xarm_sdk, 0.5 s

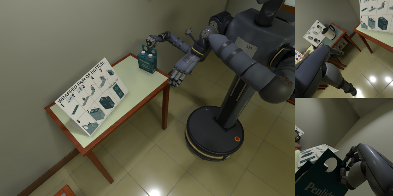R 378 -559 181, 87 10 -48, 45 19 87, 8, tips 17 31 106, 17 65 108, 6 44 75, -10 40 66, -21 39 59. L 509 -23 382, 0 0 -100, -100 0 0, 96, tips 15 12 123, 21 -106 124, 4 -106 125, -13 -107 122, -28 -104 102. Base. Camera 928 425 981, -29 -56 -78, -86 51 -5
right.set_servo_cartesian([377.8, -558.8, 181.0, 118.6, 7.1, 100.3])
right.set_gripper_position(73)
right.move_thumb(17.4, 30.9, 105.9)
right.move_index(17.5, 64.9, 108.3)
right.move_middle(6.3, 43.6, 74.5)
right.move_ring(-9.8, 40.4, 65.9)
right.move_little(-21.2, 38.7, 59.2)
left.set_servo_cartesian([508.5, -23.4, 381.9, 180.0, 0.0, -90.0])
left.set_gripper_position(850)
left.move_thumb(15.1, 12.0, 123.1)
left.move_index(21.1, -105.7, 124.2)
left.move_middle(4.0, -106.2, 125.3)
left.move_ring(-12.5, -106.9, 121.6)
left.move_little(-28.1, -104.5, 102.2)
base.move(0.0, 0.0, 0.0)

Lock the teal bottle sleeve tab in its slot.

right.set_servo_cartesian([378.6, -559.2, 176.5, 135.7, 10.8, 103.0])
right.set_gripper_position(0)
right.move_thumb(18.4, 34.9, 104.9)
right.move_index(18.5, 59.9, 106.3)
right.move_middle(6.4, 43.6, 69.0)
right.move_ring(-9.7, 40.4, 60.6)
right.move_little(-21.2, 40.2, 55.4)
left.set_servo_cartesian([508.9, -24.1, 381.9, 180.0, 0.0, -90.0])
